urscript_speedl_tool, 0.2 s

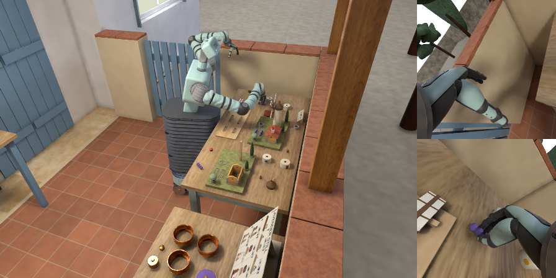R 379 1206 2048, 0 100 0, 60 0 80, 9, tips 12 29 104, 20 49 105, 5 51 105. L 172 930 2379, 0 100 0, -79 0 -62, 81, tips 13 10 103, 18 -89 104, 3 -90 105. Base. Camera 1231, -3 60 80, 100 4 0

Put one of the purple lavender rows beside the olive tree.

speedl(in_tool([0.004, 0.001, -0.076, 0.00, 0.00, 0.00]), a=5) # right
rq_move(255) # right
set_thumb([0.000, 0.000, 0.000]) # right
set_index([0.000, 0.000, 0.000]) # right
set_middle([0.000, 0.000, 0.000]) # right
speedl(in_tool([0.000, 0.000, 0.000, 0.00, 0.00, 0.00]), a=5) # left
rq_move(0) # left
set_thumb([0.000, 0.000, 0.000]) # left
set_index([0.000, 0.000, 0.000]) # left
set_middle([0.000, 0.000, 0.000]) # left
set_base([0.000, 0.000, 0.00])
